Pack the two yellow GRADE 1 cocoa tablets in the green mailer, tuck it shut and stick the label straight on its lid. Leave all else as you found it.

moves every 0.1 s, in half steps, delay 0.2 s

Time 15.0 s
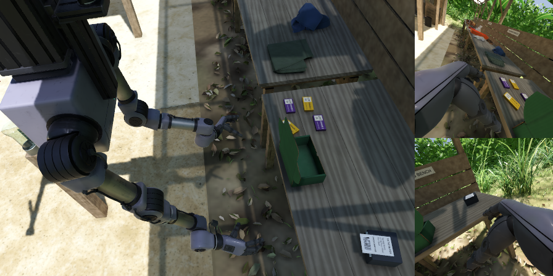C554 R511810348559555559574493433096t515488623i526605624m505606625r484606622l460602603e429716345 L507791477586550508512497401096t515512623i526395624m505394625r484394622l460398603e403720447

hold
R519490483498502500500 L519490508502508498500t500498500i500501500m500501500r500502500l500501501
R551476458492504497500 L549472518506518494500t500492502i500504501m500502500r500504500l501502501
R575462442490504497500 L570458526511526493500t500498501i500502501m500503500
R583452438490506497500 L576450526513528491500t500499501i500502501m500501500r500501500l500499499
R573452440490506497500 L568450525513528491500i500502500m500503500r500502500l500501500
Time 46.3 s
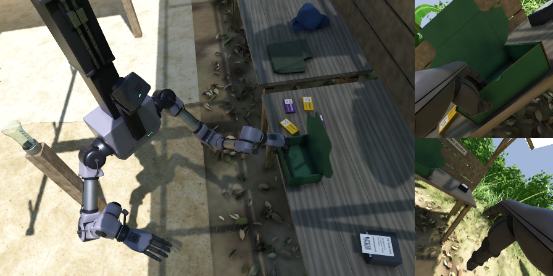C554 R419792334540591487586458472096t515488623i526605624m505606625r484606622l460602603e328821362 L560819454534594499406534502028t515475624i522432626m505432625r487432622l467431609e467832490

L491462507487488509500t500504500i500496500m500496500r500496500l499497500
L497472512479482512500t500501500i500499500m500499500r500499500l500499500
L501480514475478516500t500504500i500496500m500496500r500496500l499496500
L503482516475478516500t500507500i501494500m500494500r499493500l499493500
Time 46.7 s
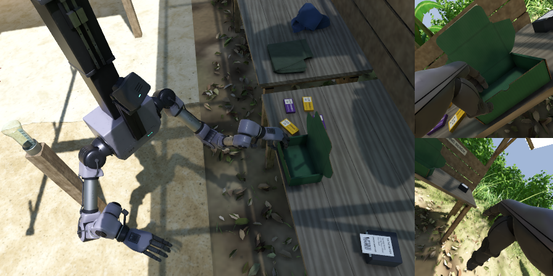C554 R419792334540591487586457472096t515488623i526605624m505606625r484606622l460602603e328821362 L557808454531595496405531496035t515478624i523428626m505428625r487428622l467428609e470828486

L501484514475478516500t500510500i501491500m500490500r499490500
L501484514475478516500t500511500i501489500m500489500r499489500l498491500
L501482514475478516500t500511500i501489500m500489500r499489499l498492500
L501484514477480514500t500509500i501492500m500492500l499494500
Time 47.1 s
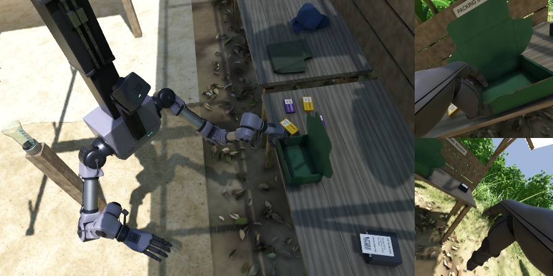C554 R419792334540591487586457472096t515488623i526605624m505606625r484606622l460602603e328821362 L557805457522596482404518477049t515485624i523421626m505421626r486420622l465421609e476823488

L499490510485488509500t500505500
Ll500499500
Ll499497499
hold
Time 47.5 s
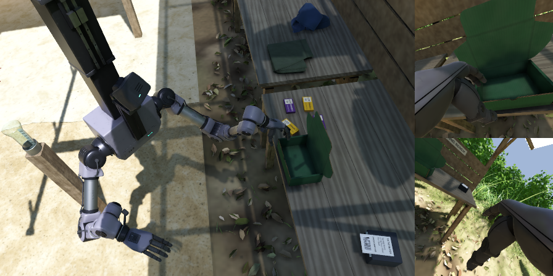C554 R419792334540591487586457472096t515488623i526605624m505606625r484606622l460602603e328821362 L557801459516594469408504462072t515497624i524410626m505410626r485410621l463412609e480820491

B501501501
L502500500 B504509511
B509522528
B514537546
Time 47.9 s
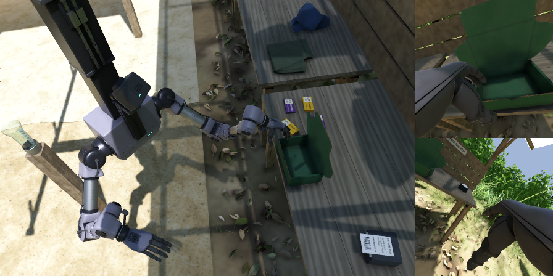C554 R419792334540591487586458473096t515488623i526605624m505606625r484606622l460602603e329821362 L557801459516594469408504462073t515497624i524410626m505409626r485409621l463410608e480820491

B517545554
B517544553
B513533540
B507517521
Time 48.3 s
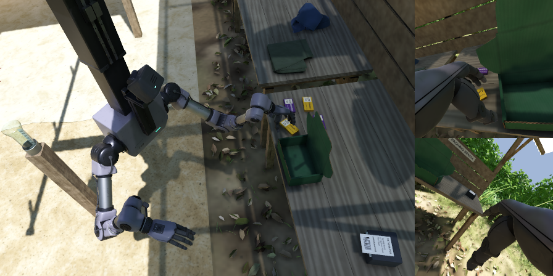C554 R447792346542591492589457483096t515488623i526605624m505606625r484606622l460602603e354821364 L570801486520594471412504452073t515497624i524410626m505409626r485409621l463409608e490820510

hold
L491506491
hold
hold
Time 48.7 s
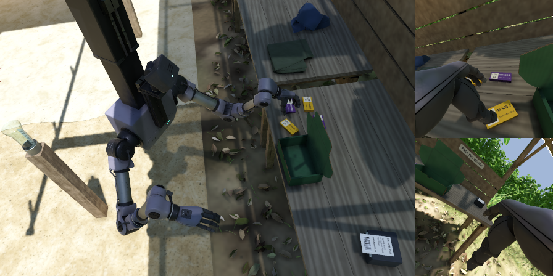C554 R466792358542591495590458489096t515488623i526605624m505606625r484606622l460602603e372821368 L578801507522594473416504445073t515497624i524410626m505409626r485409621l463409608e496820524

hold
hold
hold
hold
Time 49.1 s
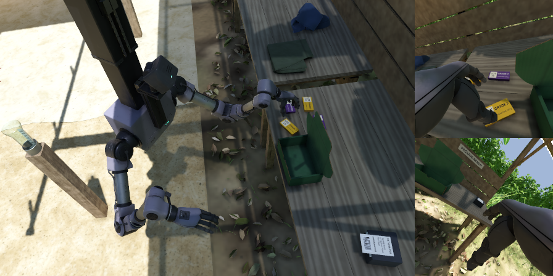C554 R465792357542591495590457489096t515488623i526605624m505606625r484606622l460602603e371821367 L577801506522594473416504446073t515497624i524410626m505409626r485409621l463409608e496820523

hold
L500522504
L500548504
L500560506500498500500
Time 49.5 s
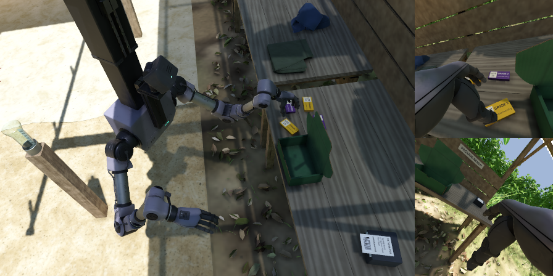C554 R465792357542591495590458489096t515488623i526605624m505606625r484606622l460602603e371821367 L577801506522594473416504446073t515497624i524410626m505409626r485409621l463409608e496820523

L500554506
L500532504
hold
L502502500
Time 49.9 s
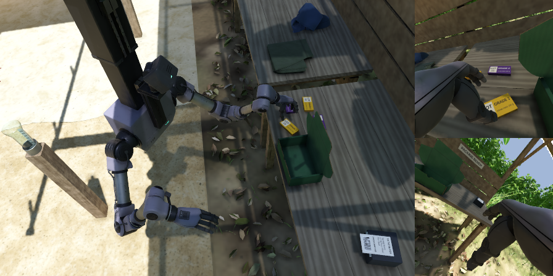C554 R465792357542591495590458489096t515488623i526605624m505606625r484606622l460602603e371821367 L577813507522594473417504445073t515497624i524410626m505409626r485409621l463409608e490826528

hold
L502506496502500502500
L509532485507500507500
L516560473513500509500
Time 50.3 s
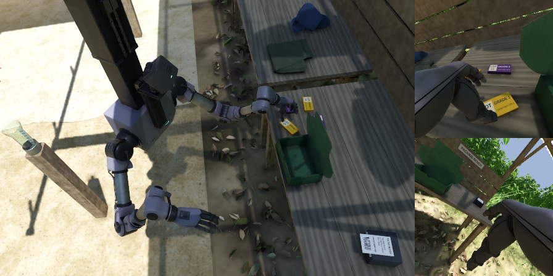C554 R465792357542591495590458489096t515488623i526605624m505606625r484606622l460602603e371821367 L577814507522594473417504445073t515497624i524410626m505409626r485409621l463409608e490826528

L514572475511500507500
L507564487
L502540500
L500516502
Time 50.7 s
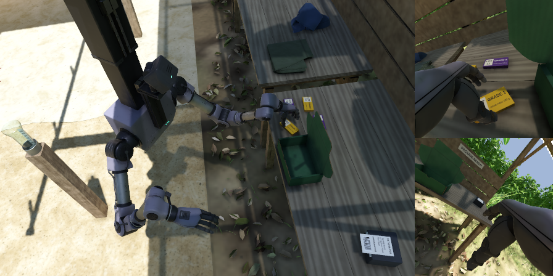C554 R465792357542591495590458489096t515488623i526605624m505606625r484606622l460602603e371821367 L579824503517596480416503445073t515497624i524410626m505409626r485409621l463409608e488827521

hold
hold
hold
hold
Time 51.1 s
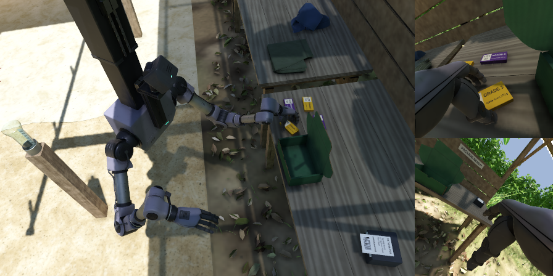C554 R465792357542591495590458489096t515488623i526605624m505606625r484606622l460602603e371821367 L580829503517597480416504445073t515497624i524410626m505409626r485409621l463409608e486829521

L500502500
L500506500
L500510500
L500510500
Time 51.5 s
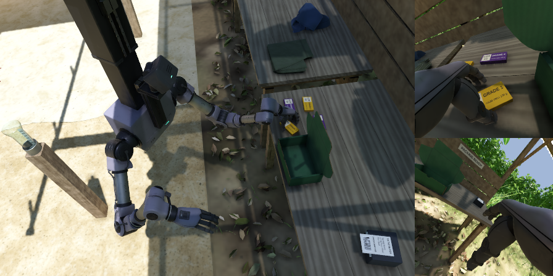C554 R465792357542591495590458489096t515488623i526605624m505606625r484606622l460602603e371821367 L580829503517596480416504445073t515497624i524410626m505409626r485409621l463409608e486829521

L500510500
L500510500
L500510500
L500500500
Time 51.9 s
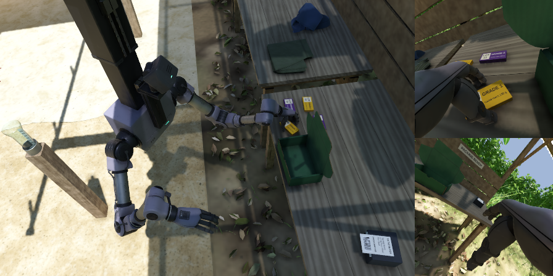C554 R465792357542591495590458489096t515488623i526605624m505606625r484606622l460602603e371821367 L580831503517596480416504445073t515497624i524410626m505409626r485409621l463409608e485830522

Lr500499501
hold
hold
hold
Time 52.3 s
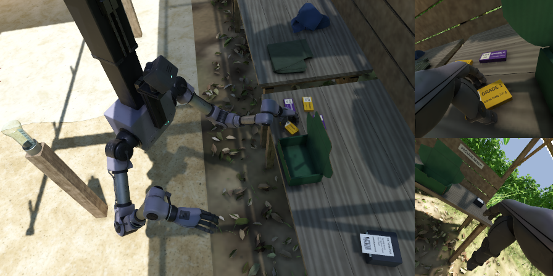C554 R465792357542591495590458489096t515488623i526605624m505606625r484606622l460602603e371821367 L580831503517596480416504445073t515497624i524410626m505409626r485409622l463409608e485830522

hold
Lt500499500i500499500l500502501
Lt500498500i500502500m500502500r500502500
L498502500t500495501i500501500m500501500r500505500l501505501
Lt500491500i500503500m500502500
L498502500500500502500t501486500i500506500m500504500r500505500l501503500
hold
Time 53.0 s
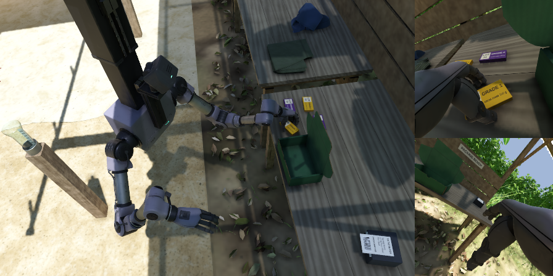C554 R465792357542591495590458489096t515488623i526605624m505606625r484606622l460602603e371821367 L580831503517596480416504445069t515495625i524411626m505410626r485410622l463412609e485830522

Lt500490499i500507500m500506500r501506500l501504500
Lt500491498i499507499m500507499r501509500l501506500
Lt500491498i499508499m500507499r501510500l501507500
Lt501490498i499508499m500506499l500499500
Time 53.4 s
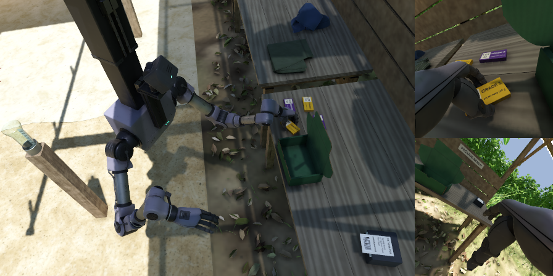C554 R465792357542591495590457489096t515488623i526605624m505606625r484606622l460602603e371821367 L580831503517597481416503445051t516482624i524417626m505415626r486414622l464416610e485830522

Lt501489499r500503500l500499500
L498502498m500504500r500499500
Lt501488498
hold
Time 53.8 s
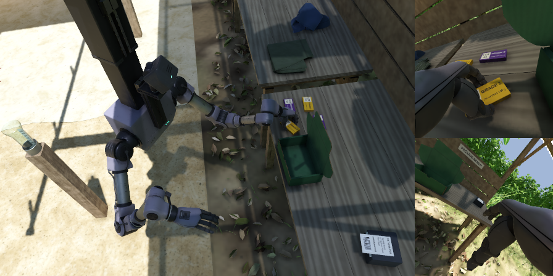C554 R465792357542591495590457489096t515488623i526605624m505606625r484606622l460602603e371821367 L580831503517597481416504445048t516482624i524420625m505419625r486420622l465419610e485830522

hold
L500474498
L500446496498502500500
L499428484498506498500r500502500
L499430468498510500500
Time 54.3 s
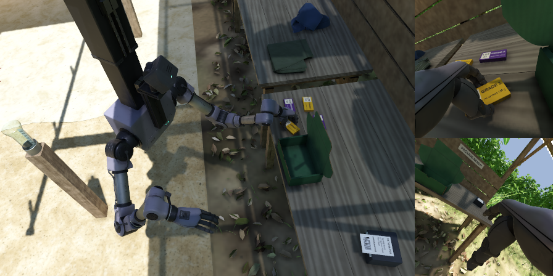C554 R465792357542591495590458489096t515488623i526605624m505606625r484606622l460602603e371821367 L579830503516597481416503445048t516482624i524419625m505419625r486418622l465419609e486829521

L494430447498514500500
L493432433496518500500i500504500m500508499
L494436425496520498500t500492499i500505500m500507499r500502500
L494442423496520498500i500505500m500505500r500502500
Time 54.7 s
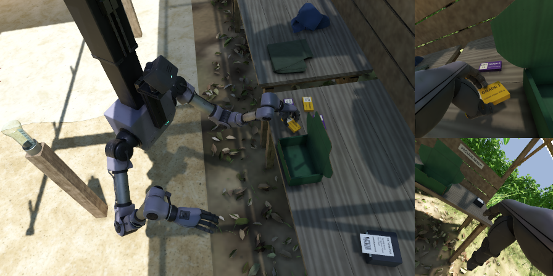C554 R465792357542591495590458489096t515488623i526605624m505606625r484606622l460602603e371821367 L579815496516596478413503451038t516476623i523425625m505421625r486419622l465419609e491823514

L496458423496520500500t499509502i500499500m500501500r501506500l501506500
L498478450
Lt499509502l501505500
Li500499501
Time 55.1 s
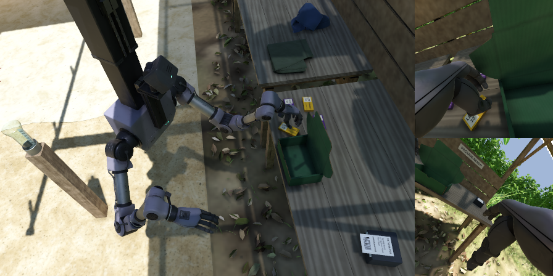C554 R465792357542591495590458489096t515488623i526605624m505606625r484606622l460602603e371821367 L577804480513596474407503463027t516470623i523430625m505428625r487423622l465421610e493816501

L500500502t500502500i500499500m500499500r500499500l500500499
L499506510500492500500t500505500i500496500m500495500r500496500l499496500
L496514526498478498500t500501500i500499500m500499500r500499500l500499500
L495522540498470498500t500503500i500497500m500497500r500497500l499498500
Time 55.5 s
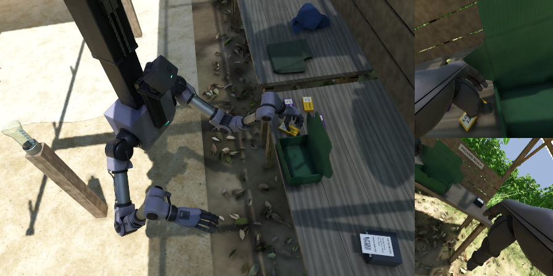C554 R465792357542591495590458489096t515488623i526605624m505606625r484606622l460602603e371821367 L577803478512595473406502465038t515480625i523426625m505426625r487426622l466426609e493815499

L495522542498468498500t500501500i500499500m500500501r500499500
L497522540500468498500t500505500i500496500m500496500r500496500l499496500
L497520540500468498500t500507500i501493500m500493500r499493500l499496500
L495522538498470498500t500510500i501491500m500490500r499491500l498492500
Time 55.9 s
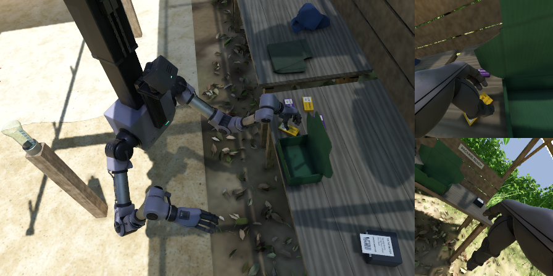C554 R465792357542591495590458489096t515488623i526605624m505606625r484606622l460602603e371821367 L577806485519595475414503448045t515483624i523423625m505423625r487423622l466423609e491819502

L495522538498470498500t500511500i501490500m500489500r499490500l498490499
L495522540498468498500i501493500r499493500
L497520540498468498500
L498516528500478500500
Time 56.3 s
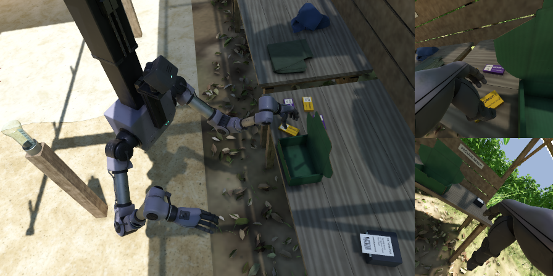C554 R465792357542591495590458489096t515488623i526605624m505606625r484606622l460602603e371821367 L576811493525594479428504430065t515493625i524414625m505413625r486413622l464413609e489822505

L499508512500490500500
hold
hold
L508526497506500506500
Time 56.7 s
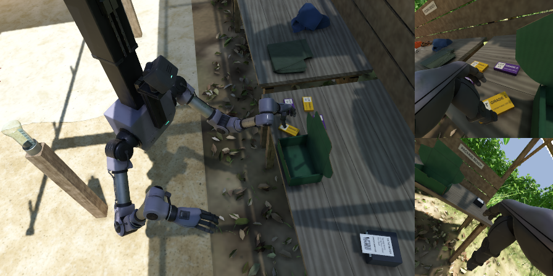C554 R465792357542591495590458489096t515488623i526605624m505606625r484606622l460602603e371821367 L576814499529594482440503420072t515497624i524410625m505409625r485410622l463410608e489824507

L517552493509500511500
L515562493507500511500
L508556495504500506500
L504552498502500504500
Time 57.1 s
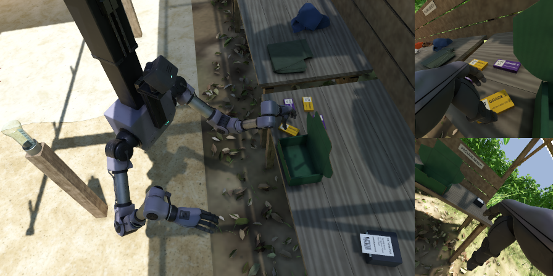C554 R465792357542591495590458489096t515488623i526605624m505606625r484606622l460602603e371821367 L577819499526596485441504420073t515497624i524410625m505409625r485410622l463410608e488824506

L502544500
L500526500
L500510500
L500502500
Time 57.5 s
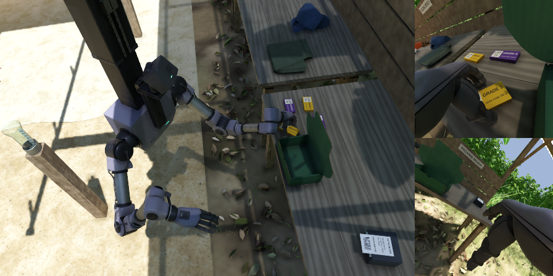C554 R465792357542591495590458489096t515488623i526605624m505606625r484606622l460602603e371821367 L578831498522597487440503420073t515497624i524410625m505409625r485410622l463410608e486827507

Lt500498500i500502500m500502500r500502500l501505501
Lt500495500i499506500m500505500r500505500l502509501
Lt500492500i499509500m500509500r501508500l502511501
Lt500490500i499510500m500510500r501511500l502510500
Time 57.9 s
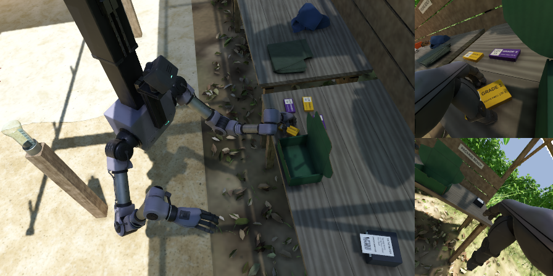C554 R465792357542591495590458489096t515488623i526605624m505606625r484606622l460602603e371821367 L578831498523597487441503420071t515496624i524411625m505410625r485410622l464413609e485827507

L498502500500500500500t500489500i499511500m500511500r501512500l501505500
Lt500495500i500505500m500505500r501511500l501504500
Lt500504500i500500501m500505500r500505500l500501500
L500502498t500498500i500502500m500501500r500504500
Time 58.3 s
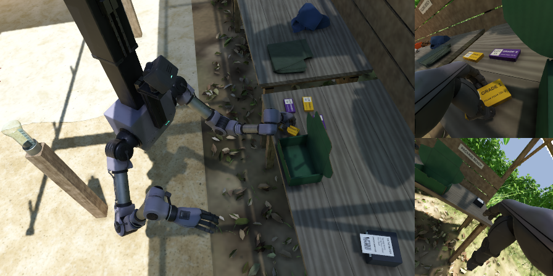C554 R465792357542591495590458489096t515488623i526605624m505606625r484606622l460602603e371821367 L578831498523597488440504420049t515487625i523422625m505422625r486421622l466424609e485827507

Lt500491499i500504499r500499500
Lt500486498i500507498m500502499r500501500l500501500
Lm500503499r500502500
Lt501487498i499509499m500506499
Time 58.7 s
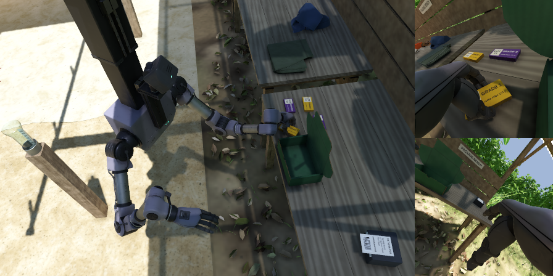C554 R465792357542591495590458489096t515488623i526605624m505606625r484606622l460602603e371821367 L578831498523597488440504420049t515487625i523423625m505423625r487424621l466425609e485827507

hold
Lm500505499
Lt501486499i499507499
L500496500
L498472498
L496444498500502500500
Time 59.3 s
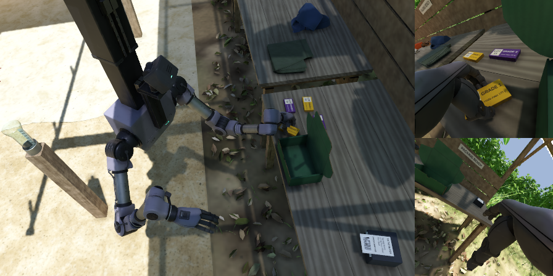C554 R465792357542591495590458489096t515488623i526605624m505606625r484606622l460602603e371821367 L578831498523597488440504420048t515487624i523424625m505424625r487424622l466425609e485827507

L489424487498510498500
L476420476498518498500
L461420465498526500500
L453424456498532500500
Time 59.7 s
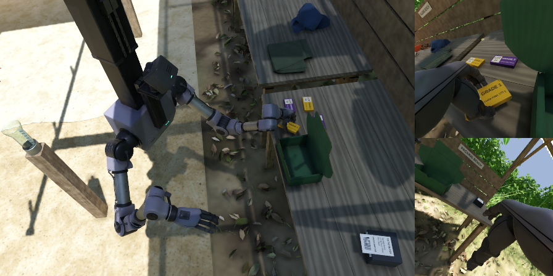C554 R465792357542591495590457489096t515488623i526605624m505606625r484606622l460602603e371821367 L576819496523596486437504423048t515487625i523424625m505424625r487425622l466425609e488824505

L460430447496534498500
L473444442496534498500
L489460433496534500500
L504476422496534500500
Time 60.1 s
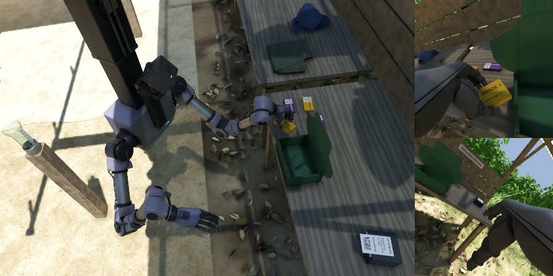C554 R465792357542591495590458489096t515488623i526605624m505606625r484606622l460602603e371821367 L567803485520596479419503441048t515487625i523424625m505424625r487425622l466425609e488820496

L521496413496534498500
L532508406496536498500
L538516405496534498500
L540518403496534498500
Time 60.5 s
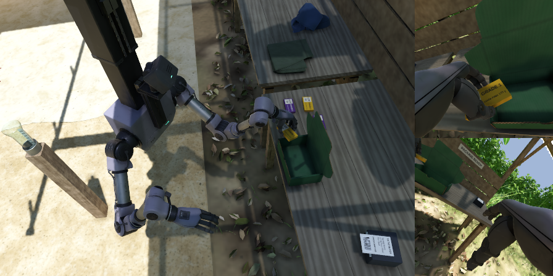C554 R465792357542591495590458489096t515488623i526605624m505606625r484606622l460602603e371821367 L570801467514595472407503463048t515487625i523424625m505424625r487425622l466425609e487815489

L542518403496534498500
L539516409496532498500
L525510444496520498500
L510504479
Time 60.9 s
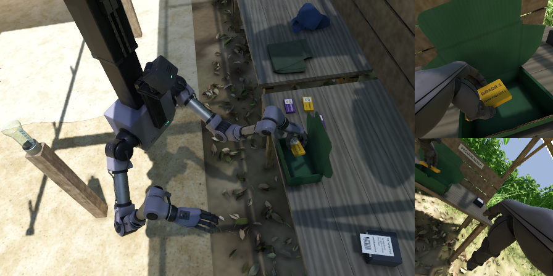C554 R465792357542591495590458489096t515488623i526605624m505606625r484606622l460602603e371821367 L578805447507594468401503486048t515487625i523424625m505424625r487425622l466425609e489808483

hold
hold
hold
hold
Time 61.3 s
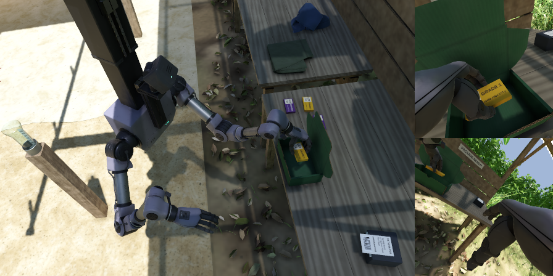C554 R465792357542591495590458489096t515488623i526605624m505606625r484606622l460602603e371821367 L579805444507594467401504490048t515487625i523424625m505424625r487425622l466425609e489807483

hold
hold
L502500500
hold
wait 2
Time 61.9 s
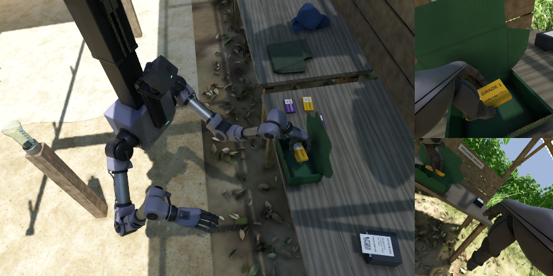C554 R465792357542591495590458489096t515488623i526605624m505606625r484606622l460602603e371821367 L579805444507594467401504490048t515487625i523424625m505424625r487425622l466425609e489807483

L500520496510500501500
L499544492518498501500
L499564492514498501500
L498574496
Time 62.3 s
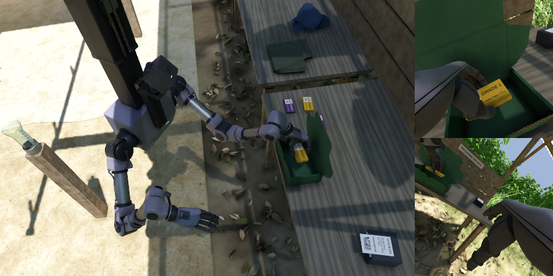C554 R465792357542591495590458489096t515488623i526605624m505606625r484606622l460602603e371821367 L580808444507595471401504490048t515487625i523424625m505424625r487425622l466425609e489807482

L500576502
L500568502
L502556502
L500540500t501489499i500505500m500503500
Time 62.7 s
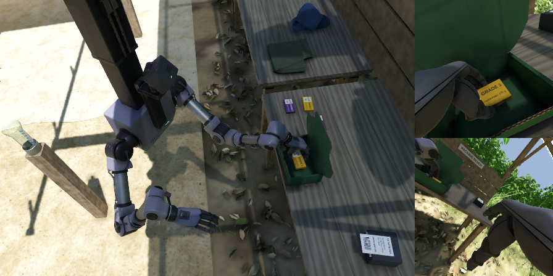C554 R465792357542591495590458489096t515488623i526605624m505606625r484606622l460602603e371821367 L579823443506597475401504489048t515487625i523424625m505424625r487425622l466425609e485812482

L500522500t500496500i500502500m500501500r500501500
Lt500501500i500500499m500499500r500499500l500499500
Li500499500
Li500499500m500499500r500498500l500498500
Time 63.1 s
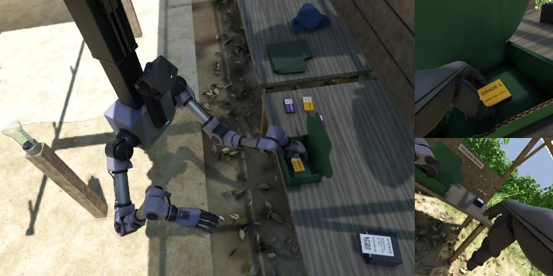C554 R465792357542591495590458489096t515488623i526605624m505606625r484606622l460602603e371821367 L579830443507597475401504489050t515488625i523424625m505424626r487425622l466425609e483816484

Lt500501500i500499500m500499500r500498500
Lt500503500i500497500m500497500r500496500l499497500
Lt500506500i501493500m500492500r499491500l498492500
Li501492500m500492500r499491500l498490500
Lt500502500m500494500
hold
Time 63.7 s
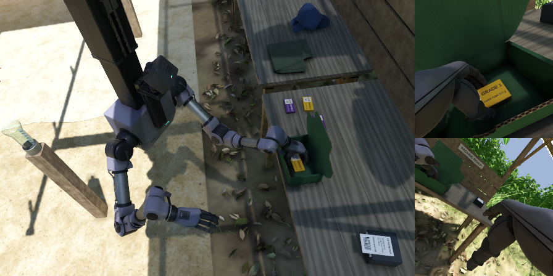C554 R465792357542591495590458489096t515488623i526605624m505606625r484606622l460602603e371821367 L579830443507597475401504489057t515491625i524419625m505419626r486419622l465420609e483816484

hold
hold
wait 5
L498472500
L498440500
